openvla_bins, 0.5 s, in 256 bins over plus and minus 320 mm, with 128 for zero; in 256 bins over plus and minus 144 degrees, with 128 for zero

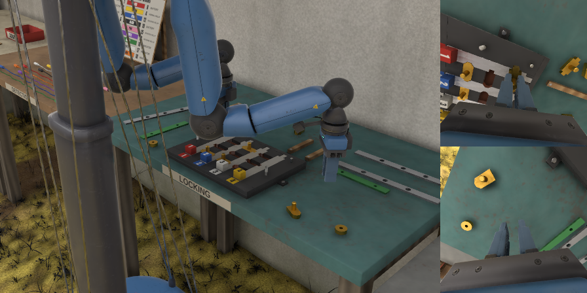R 282 72 1385, 0 90 44, -3 -44 90, 21. L 6 -85 1705, 0 89 45, 58 -37 72, 11. Base. Camera 769, 0 -90 -44

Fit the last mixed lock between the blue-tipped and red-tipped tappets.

128 128 128 128 128 128 57 127 146 110 128 136 132 0 128 128 128
